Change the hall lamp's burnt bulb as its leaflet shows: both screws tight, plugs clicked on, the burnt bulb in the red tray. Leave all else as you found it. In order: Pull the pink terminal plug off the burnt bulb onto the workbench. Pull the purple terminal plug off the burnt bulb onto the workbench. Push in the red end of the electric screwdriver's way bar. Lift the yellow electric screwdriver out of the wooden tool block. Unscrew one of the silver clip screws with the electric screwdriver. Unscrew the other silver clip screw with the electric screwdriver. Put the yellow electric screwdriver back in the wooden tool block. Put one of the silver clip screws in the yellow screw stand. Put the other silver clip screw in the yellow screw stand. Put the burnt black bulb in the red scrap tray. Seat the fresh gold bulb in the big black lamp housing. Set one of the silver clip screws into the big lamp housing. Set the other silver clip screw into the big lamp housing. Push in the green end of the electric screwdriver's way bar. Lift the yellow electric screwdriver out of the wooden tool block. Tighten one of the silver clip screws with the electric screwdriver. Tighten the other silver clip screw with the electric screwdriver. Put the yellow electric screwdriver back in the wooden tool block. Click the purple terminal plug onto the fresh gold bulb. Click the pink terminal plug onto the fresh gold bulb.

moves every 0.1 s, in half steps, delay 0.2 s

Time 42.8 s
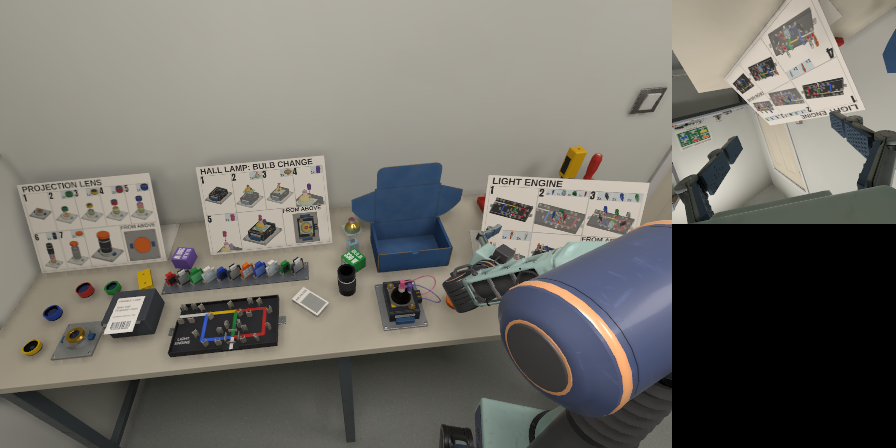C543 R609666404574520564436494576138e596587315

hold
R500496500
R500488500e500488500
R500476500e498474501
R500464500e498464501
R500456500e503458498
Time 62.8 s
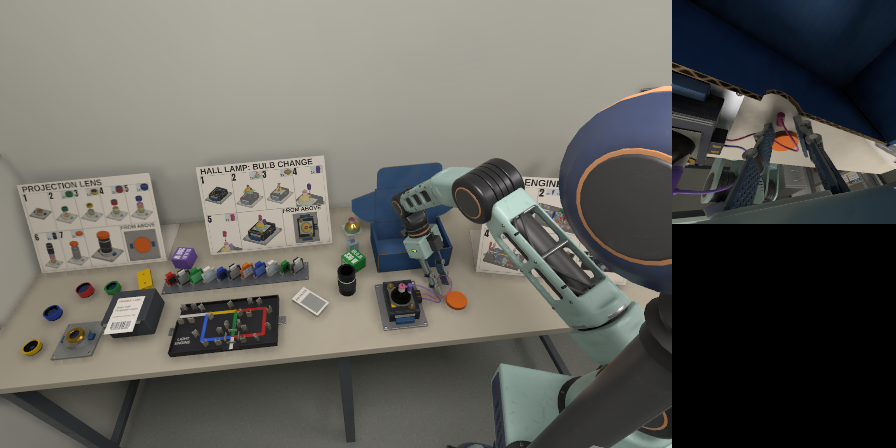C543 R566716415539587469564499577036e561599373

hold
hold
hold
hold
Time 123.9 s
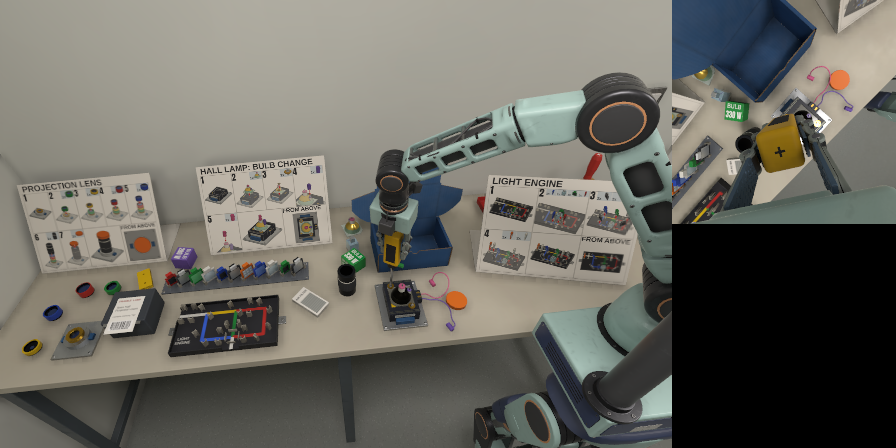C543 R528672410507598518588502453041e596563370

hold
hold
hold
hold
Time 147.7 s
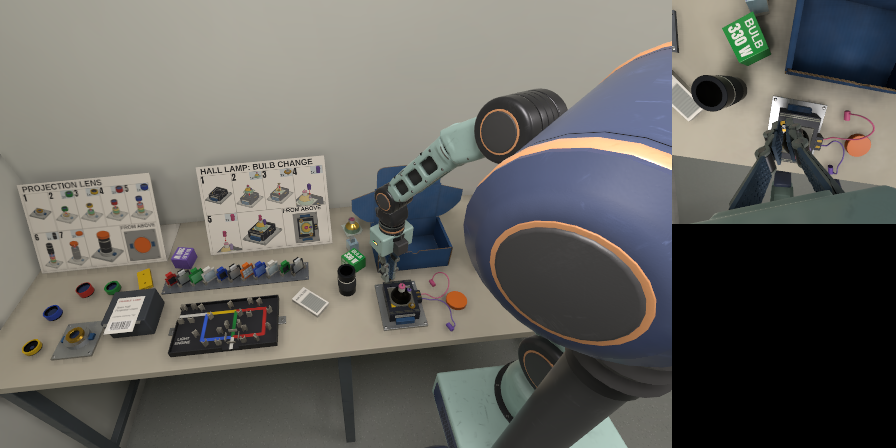C543 R525697411501600501586499552008e561563362

R412458534498500501500
R408472535
R412486534498500501500
R426494529
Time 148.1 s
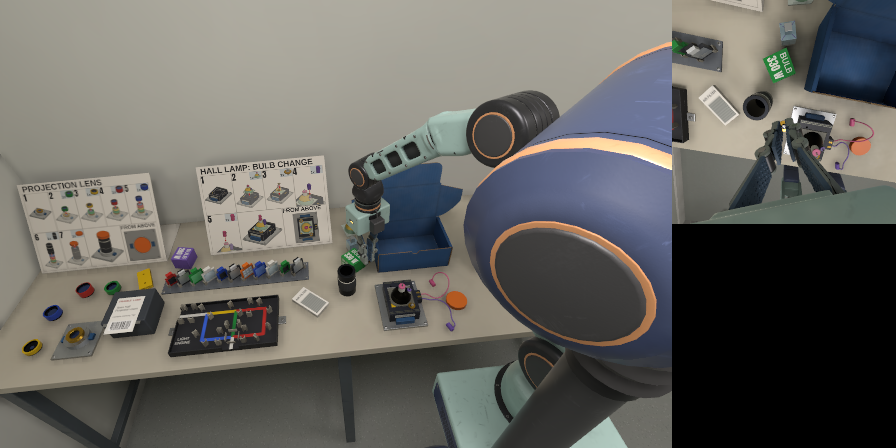C543 R509684417500600501585499552008e556564362

R445498521
R467500513
R485502507
hold
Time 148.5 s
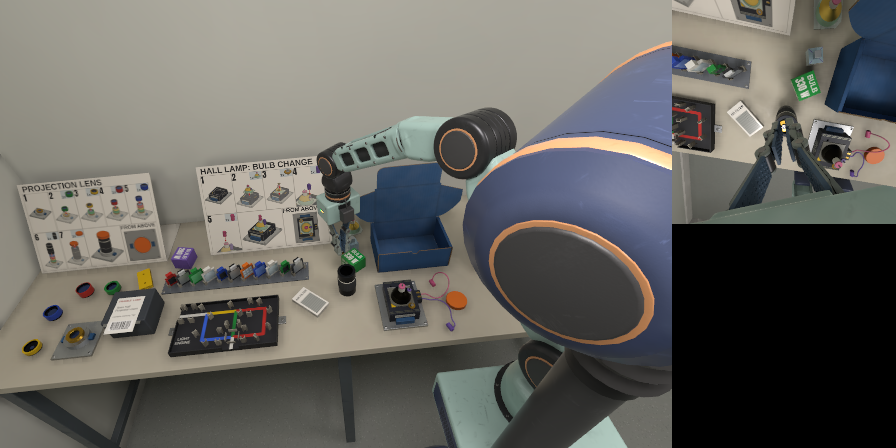C543 R492682423501600500585500552008e547572367

hold
hold
hold
hold
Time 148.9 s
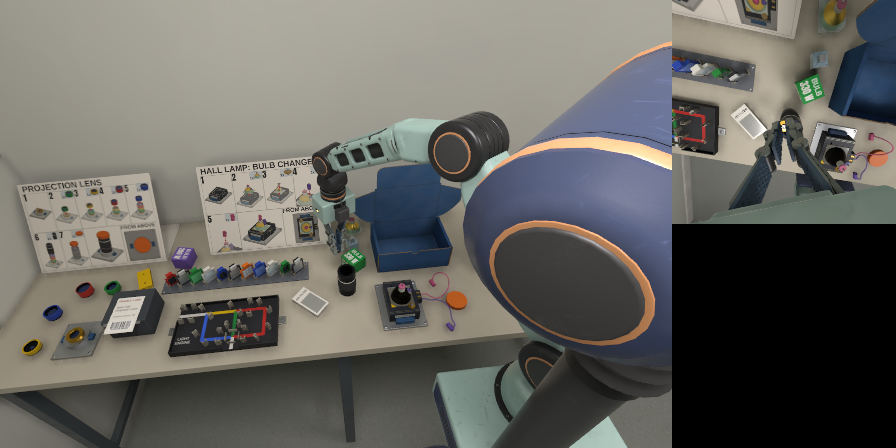C543 R490682424500600500585500552008e546573368

hold
R501500502
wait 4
B500502500
B500505500
B500507500
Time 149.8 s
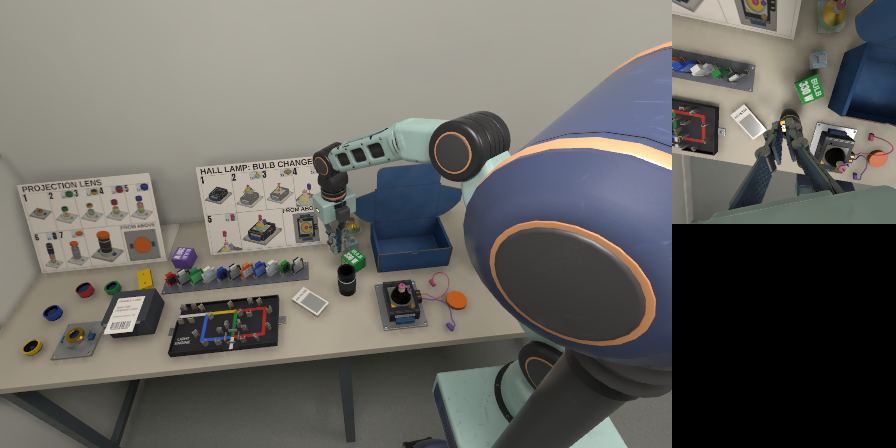C543 R491682424500600500585500552008e547573368

B500509500
B500511500
B500513500
B500515500
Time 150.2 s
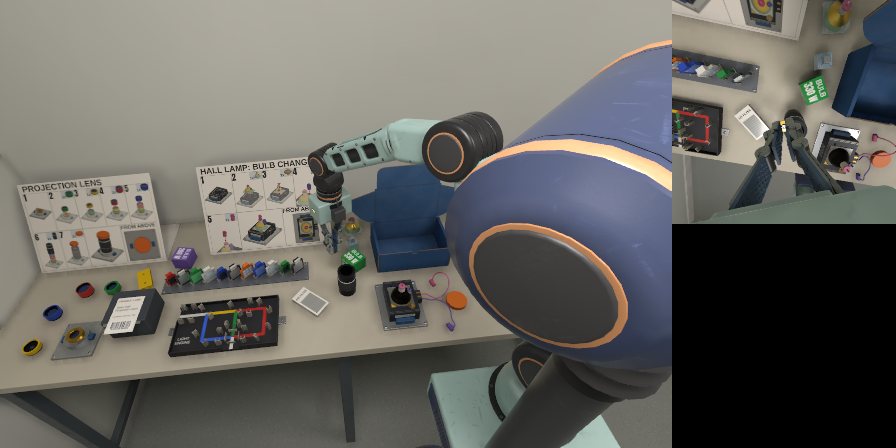C543 R487682423500600500585500552008e544573368

B500517500
B500519500
B500521500
B500523500
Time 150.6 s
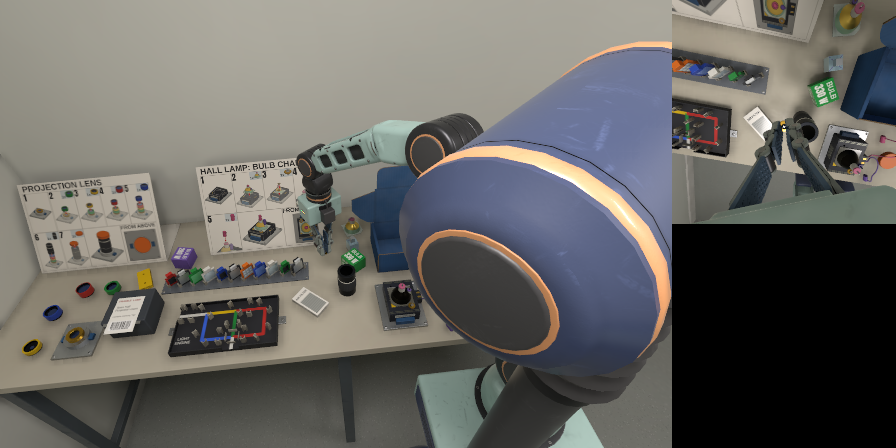C543 R480682423500600500585500552008e537573367

B500525500
B500527500
B501528500
B501530500
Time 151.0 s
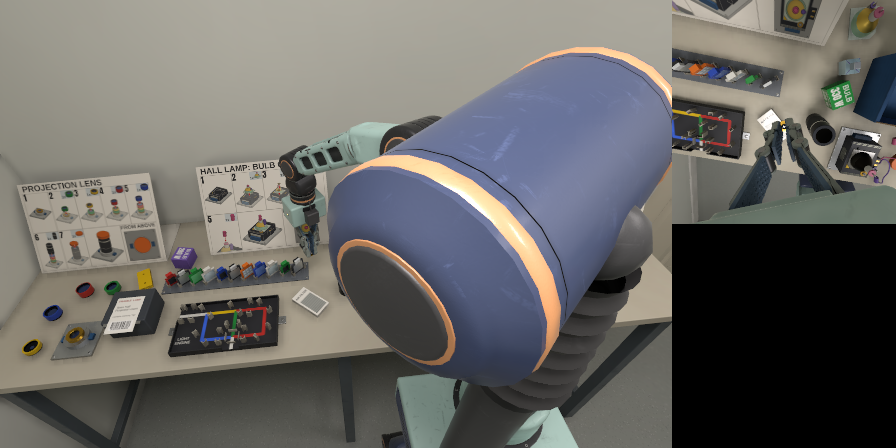C543 R470682422500600500585500552008e527573366

B500531500
B500533500
B500534500
B500535500
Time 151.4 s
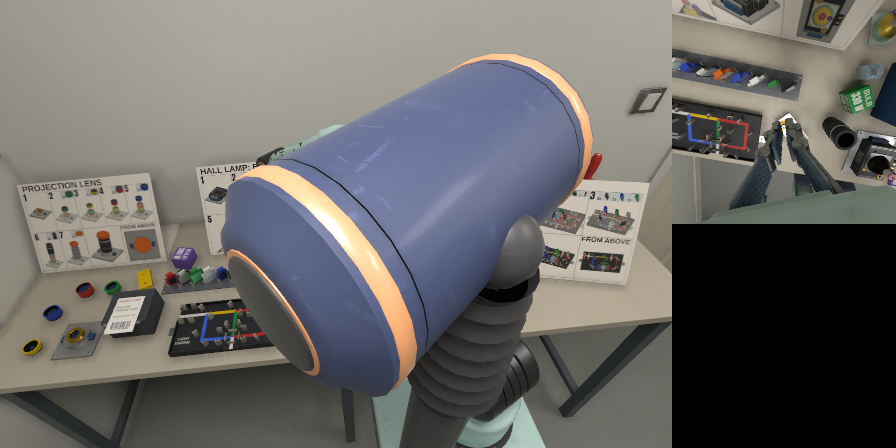C543 R457682421500600500585500552008e514573365

B500536500
B500537500
B500538501
B500539501
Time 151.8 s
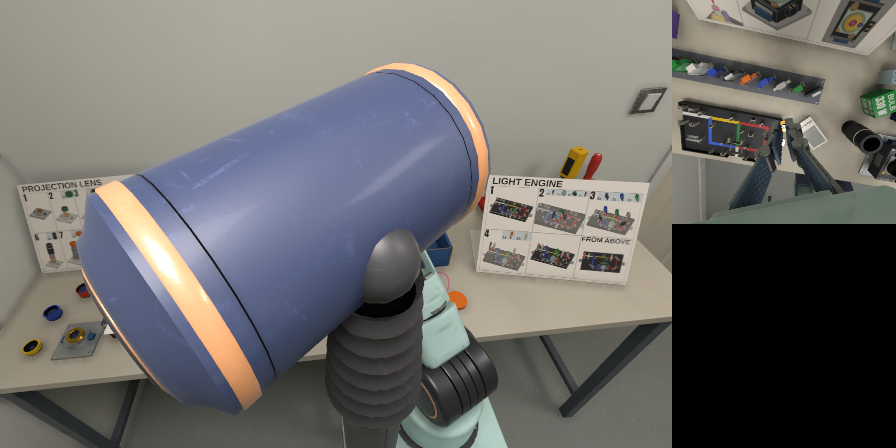C543 R441682419500600500585500552008e499573364

B501539500
B501540500
B500540500
B500540500
